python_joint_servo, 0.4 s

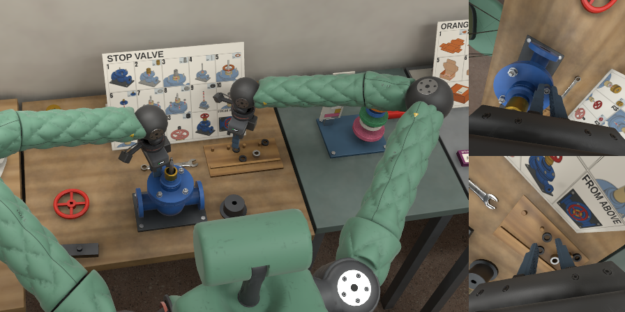R joints 112 45 -124 110 -81 68 5, 736 -229 841, 0 1 -100, 80 -60 0, 33. L joints 118 36 -117 123 -76 66 0, 616 56 931, 1 -7 -100, 99 17 0, 12. Torso joints 552. Base. Camera -459 309 2437, 56 -25 -79, -29 -95 10
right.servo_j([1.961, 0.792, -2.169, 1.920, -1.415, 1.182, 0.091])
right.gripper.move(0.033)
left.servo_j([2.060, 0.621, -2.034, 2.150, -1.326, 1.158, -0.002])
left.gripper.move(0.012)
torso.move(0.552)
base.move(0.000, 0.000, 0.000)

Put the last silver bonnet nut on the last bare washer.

right.servo_j([1.961, 0.792, -2.168, 1.920, -1.414, 1.183, 0.091])
left.servo_j([2.052, 0.623, -2.030, 2.149, -1.328, 1.161, -0.090])
left.gripper.move(0.000)
